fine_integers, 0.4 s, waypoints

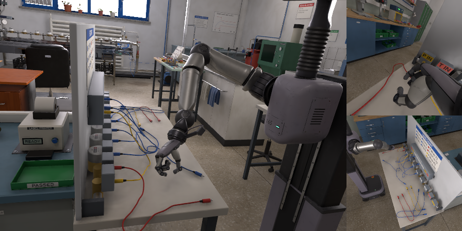R 471 11 929, -13 48 -87, 96 26 1, 13, tips 14 22 90, 14 57 92, 5 37 62, -8 34 55. Base. Camera 677 632 1352, -28 -90 -32, -96 26 10
47118,1104,92948,-16345,-21416,-4444,1280,1388,2165,9031,1431,5735,9158,533,3674,6233,-814,3404,5518,0,0,0

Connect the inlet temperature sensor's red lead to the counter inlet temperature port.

42702,3740,91516,-10443,-24122,-2880,1288,1391,2083,9059,1416,5807,9147,534,3688,6231,-815,3399,5469,-5,-2,-1
